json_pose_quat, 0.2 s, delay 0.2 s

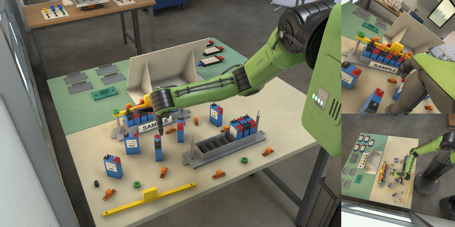R 350 -507 166, -3 -9 -100, -21 -97 10, 74, tips 15 2 124, 24 91 126, 7 91 125, -10 41 66. Base. Camera 507 368 879, -17 -78 -60, -97 25 -4
{"arm": {"position": [0.350, -0.507, 0.166], "rotation": [0.048, 0.993, -0.105, -0.011], "gripper": 0.074, "thumb": [0.015, 0.002, 0.124], "index": [0.024, 0.091, 0.126], "middle": [0.007, 0.091, 0.125], "ring": [-0.010, 0.041, 0.066]}, "base": [0.000, 0.000, 0.000]}

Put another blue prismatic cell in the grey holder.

{"arm": {"position": [0.347, -0.507, 0.167], "rotation": [0.047, 0.993, -0.105, -0.009], "index": [0.024, 0.091, 0.125], "middle": [0.006, 0.091, 0.125]}, "base": [0.015, 0.000, 0.009]}
